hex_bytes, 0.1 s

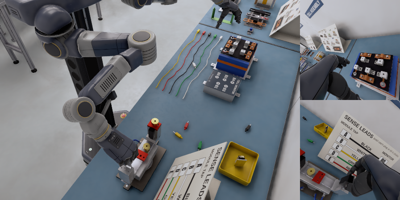R -76 699 356, 4 100 7, 87 0 -49, 8, tips 15 30 124, 15 61 125, 7 45 63, -10 43 56, -22 42 51. L 392 671 1072, 7 100 -4, -95 6 -30, 96, tips 15 12 123, 21 -106 124, 4 -106 125, -13 -107 122, -28 -104 102. Base. Camera 902, 0 76 64, 100 1 0

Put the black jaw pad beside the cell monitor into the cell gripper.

7FC80A812800800800FFF800800800800800800800800800800800800800800800800800800800800800000800800800800800800800800800800800800800800800800800800
